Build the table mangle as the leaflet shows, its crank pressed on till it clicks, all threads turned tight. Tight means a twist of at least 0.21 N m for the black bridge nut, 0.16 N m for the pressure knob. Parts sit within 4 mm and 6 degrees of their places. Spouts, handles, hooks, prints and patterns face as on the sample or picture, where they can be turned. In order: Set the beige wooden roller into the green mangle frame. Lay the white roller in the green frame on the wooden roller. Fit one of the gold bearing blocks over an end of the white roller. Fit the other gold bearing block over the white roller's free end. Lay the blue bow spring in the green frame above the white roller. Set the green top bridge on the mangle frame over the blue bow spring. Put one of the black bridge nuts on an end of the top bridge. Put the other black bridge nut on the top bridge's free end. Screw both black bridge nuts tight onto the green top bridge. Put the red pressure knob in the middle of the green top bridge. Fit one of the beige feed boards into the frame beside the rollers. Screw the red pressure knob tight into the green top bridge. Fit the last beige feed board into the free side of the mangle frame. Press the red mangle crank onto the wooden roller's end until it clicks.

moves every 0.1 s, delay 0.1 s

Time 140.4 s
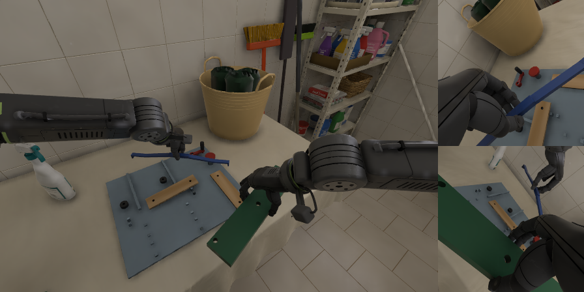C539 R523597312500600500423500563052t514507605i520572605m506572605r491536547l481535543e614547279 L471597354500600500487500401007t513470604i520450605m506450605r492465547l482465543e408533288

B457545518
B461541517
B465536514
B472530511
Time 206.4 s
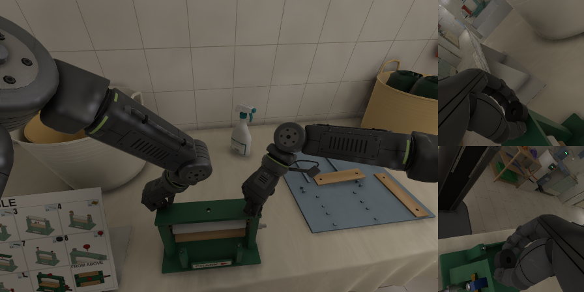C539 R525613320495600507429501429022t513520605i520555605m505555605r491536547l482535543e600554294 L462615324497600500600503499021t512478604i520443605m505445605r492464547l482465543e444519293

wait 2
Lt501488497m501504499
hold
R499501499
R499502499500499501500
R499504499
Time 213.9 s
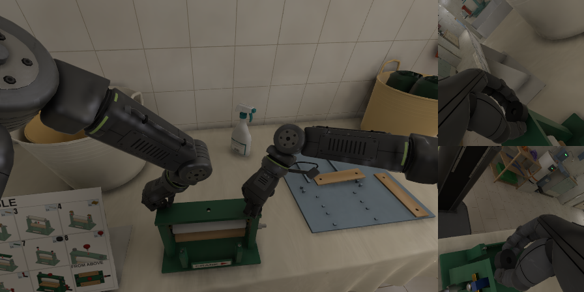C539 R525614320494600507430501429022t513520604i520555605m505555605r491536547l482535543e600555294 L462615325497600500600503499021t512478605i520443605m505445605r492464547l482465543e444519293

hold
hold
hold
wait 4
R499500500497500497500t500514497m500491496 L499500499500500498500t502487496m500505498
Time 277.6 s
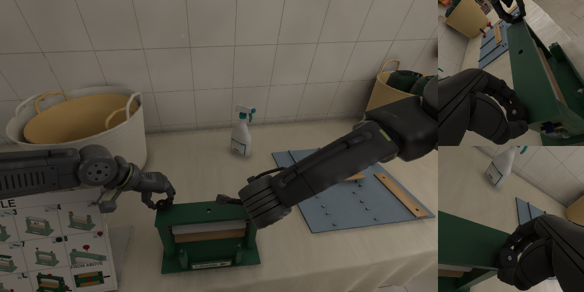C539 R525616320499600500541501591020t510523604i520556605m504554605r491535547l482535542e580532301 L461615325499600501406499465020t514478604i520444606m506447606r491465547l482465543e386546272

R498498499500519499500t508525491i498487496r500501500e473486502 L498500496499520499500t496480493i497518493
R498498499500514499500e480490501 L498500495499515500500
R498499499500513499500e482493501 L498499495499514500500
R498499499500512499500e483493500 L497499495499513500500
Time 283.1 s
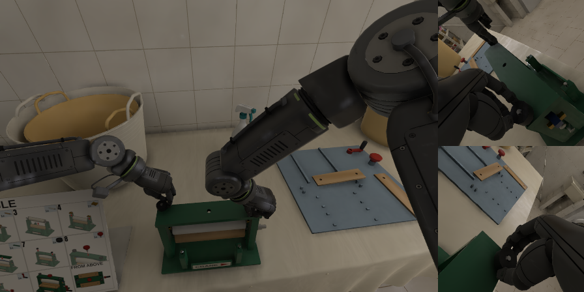C539 R525616319499600500599501516020t510522604i520555605m505554605r491536547l482535542e550518300 L462615326501600503400501502000t503464600i520447607m502459603r492464547l482465543e389552276

hold
hold
R498499498501502500500 Li493520493
hold
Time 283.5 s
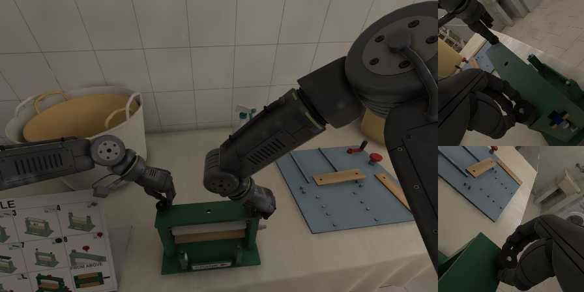C540 R525616319500600499600500510020t509522604i520554604m505554605r491536547l482535542e550519300 L463615327501600503400501501000t506463600i525448606m507458604r492464547l482465543e389552276

hold
hold
hold
hold
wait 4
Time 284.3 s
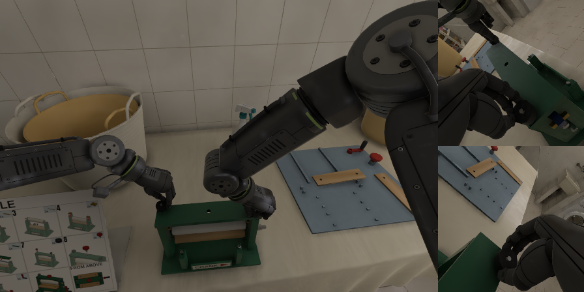C540 R525616319499600500599501510020t509522604i520555604m505554605r491536547l482535542e550519300 L463615327501600503400501501000t506463600i525448607m507458605r492464547l482465543e388552276

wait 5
L498499497500500500500
hold
hold
R499499499
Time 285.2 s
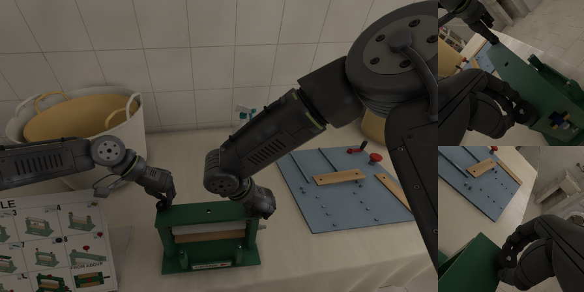C540 R525616319500600500599500510020t509522604i520555605m505555605r491536547l482535542e550519300 L463615327501600504400501501000t505463600i525449607m507458605r492464547l482465543e389552276

Ri497486495m499485493 L499499498500500500500
hold
Lt509484494i492520493m496514493
Lt508488495m496514493
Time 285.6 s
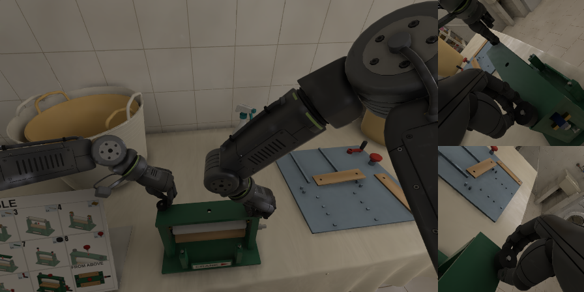C539 R525616320500600500600500510020t509522604i520555605m505555605r491536547l482535542e550519301 L464615327501600505400501501000t506460599i524451606m508456606r491464547l482465543e389552277

L496500499t508488494m496515492
Lt508488493i493519492m496516491
Rt513523492i498488496m499487494
Rt506510498i499495499m499495498 Lt507495497i495513495m498509495r500501501l500500501
Rt500499500i500501500m500501500 Lt506512502i498500498m500493499r500502503
Lt505526504i499485500m500481501r500502507l501503505
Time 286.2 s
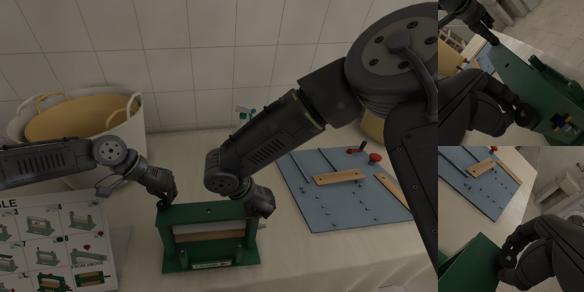C539 R525616320499600500600500510021t509522604i521555605m505555605r491536547l482535542e550519301 L464615328501600505400501501000t507459599i522452607m506456607r492464547l482465543e389553278

Rt501499500i500502500m500502500 Lt504530505i498487499m500481501r500501507l501502505
Rt502498500i500502500m500502500 Lt506533505i499485498m499485500
Rt502495500i500504500m500504500 Lt507524502i499493499l500500502
Rt502492500i499510500m500509499r500499504l500499501 Lt503506501r500500501
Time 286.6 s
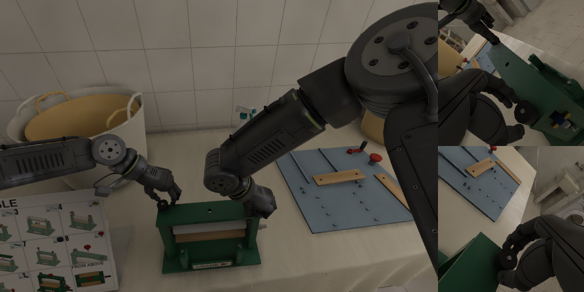C539 R525616320500600500600500509026t509520604i521558605m505558606r491536547l482535542e551519301 L463615328501600505400501501036t511486603i520438606m506436607r492466554l482467548e390552277

Rt502494500i499511500m500509499r500499503l500498504 Lt499496500l500500501
Rt502497500i499505500m500505499r500498506l501497504 Lt498493500m500500499
Ri500499500m500501500r500499504l501499505 Lt499495500m500501499
Rm500499500r500499504 Lt500497501
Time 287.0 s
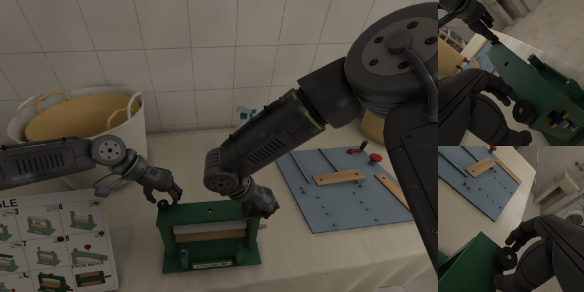C539 R525616320500600500600500509042t511513604i520568605m505567605r492534552l482533546e551519301 L463615328501600504400501501042t513489604i520434605m506434606r492466555l482467550e390553277

hold
Rl500500502
R501499499r500500501
R501491499t501500500e498492495 L499500496498500500500
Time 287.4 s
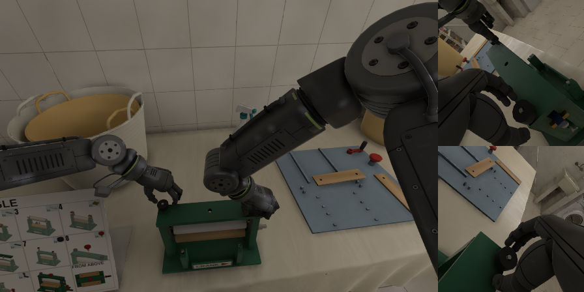C539 R525616320500600500600500509041t512513604i520566605m505566605r492533555l482533549e551519301 L463615328501600504400501501040t513487604i520434605m505434605r492466555l482467550e390553277

R501481498500499500500e495482489 L496501492496500500500
R500472498e497476485 L495501491
R500467498e498474482
R500474498e499481486 L499500496
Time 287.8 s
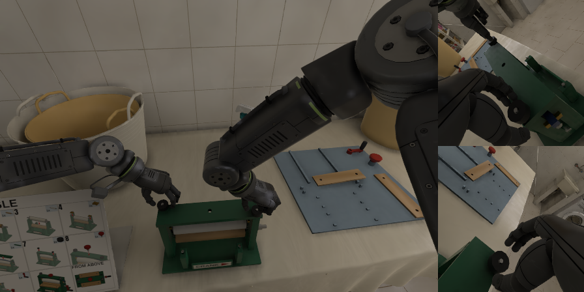C539 R525610320500600500600500509041t513513604i520566605m505566605r492534556l482533550e550515298 L462616326501600501400501501040t513487605i520434605m505434605r492466555l482467550e389553276

R501485499
hold
hold
hold
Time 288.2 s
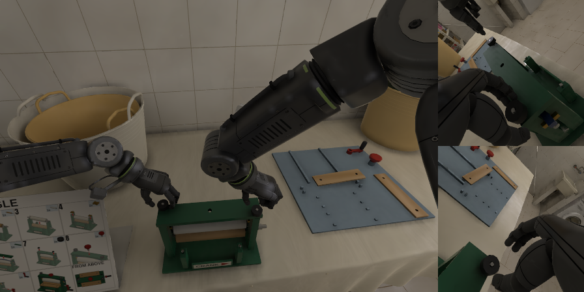C539 R525605320500600500600500510041t513513604i520566605m505566605r492534556l482533550e550510294 L462616325501600500400501501040t513487605i520434605m505434605r492466555l482467550e389553276

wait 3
R502499499 L502499499
hold
hold
R502499498 L502499499
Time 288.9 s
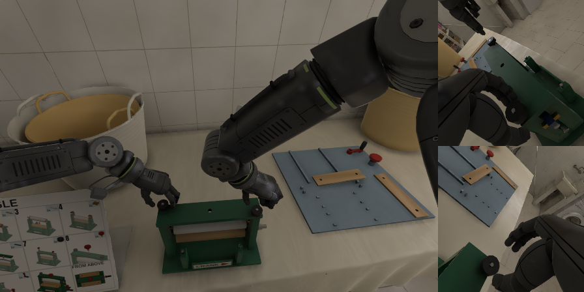C539 R525605320500600500600500510041t513513604i520566605m505566605r492534556l482533550e550509294 L462616325501600500400501501040t513487605i520434605m505434605r492466555l482467550e389553276

hold
hold
R501500499
L501499498500500501500t500498500i500501500m500501500
L502500498499500502500t500494499i500503499m500504499r500500499
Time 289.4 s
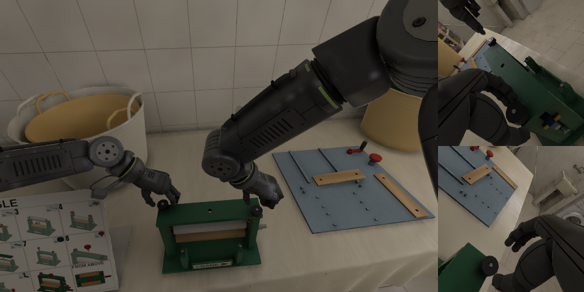C539 R525605320500600500600500510041t513513604i520566605m505566605r492534556l482533550e551509294 L462616325501600501400501501040t513487605i520434605m505434605r492466555l482467550e389553276

L502500498499493502500t500499500i500501500m500501500r500500501
L502500498499475502500
L501500499500458501500r500500501e493479488
L501499498501449501500
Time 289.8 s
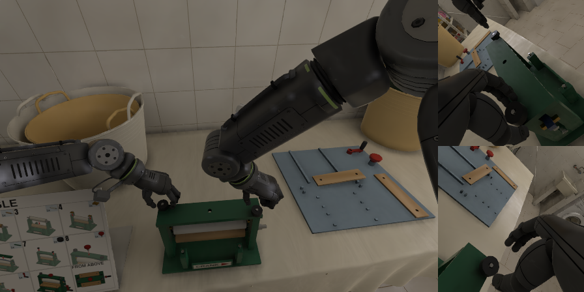C539 R525605320500600500600500510041t513513604i520566605m505566605r492534556l482533550e550509294 L462616325499600499401498486036t513485604i520436605m505436605r492466556l482467550e389552276

L501498497501447500500e494482489
L503498497501445499500e494502493
L503498499501442499500
L502498501502439499500
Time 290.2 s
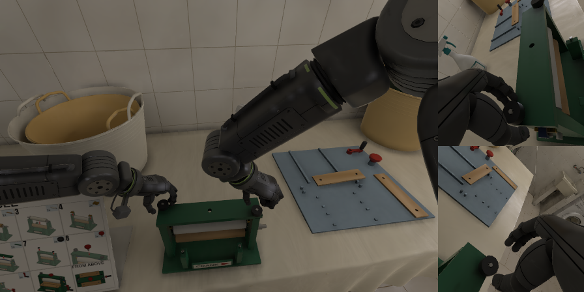C539 R525605320500600500600500510041t513513604i520566605m505566605r492534556l482533550e550509295 L462616324498600498426497432037t513485605i520436605m505436605r492466556l482467550e386546272

L501497502503438499500
L501497502503438499500e522504527
L502497501503442500500e533491534
L502498501502458501500
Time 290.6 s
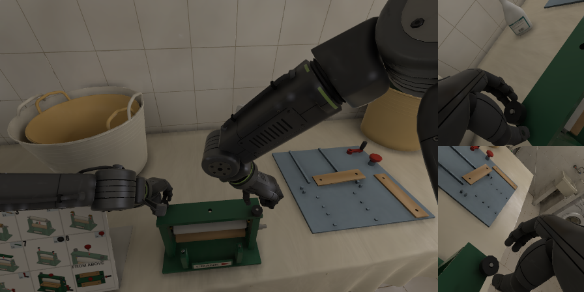C539 R525605320500600500600500510041t513513604i520566605m505566605r492534556l482533550e551509294 L462616325500600498487498401037t513485605i520436605m505436605r492466556l482467550e389550276

L501498500502476501500
Le510494508
hold
hold
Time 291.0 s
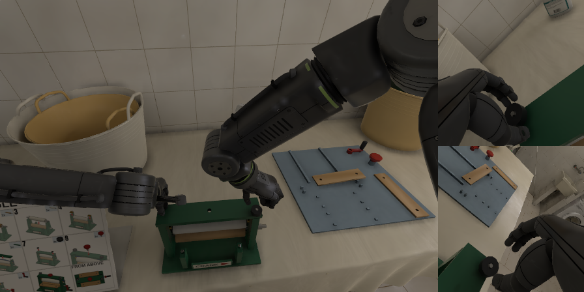C539 R525605320500600500600500510041t513513604i520566605m505566605r492534556l482533550e550509294 L462615325500600500515500401037t513485605i520436605m505436605r492466556l482467550e396547283

hold
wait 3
Lt500499500i500501500m500501500
L501500499500501500500t500495500i500505500m500505500
Le503495501
